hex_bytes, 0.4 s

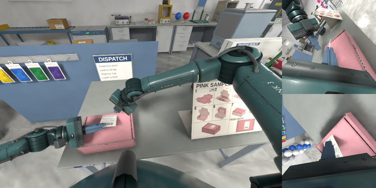R -120 411 334, -47 85 23, 76 52 -38, 0. L -176 418 250, 89 22 39, -2 89 -46, 0. Base. Head -6 42. Camera 1358, 0 67 74, 100 0 0

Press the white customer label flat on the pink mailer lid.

75277492A800800800FFB8008B8819714801509FFE800800800800800
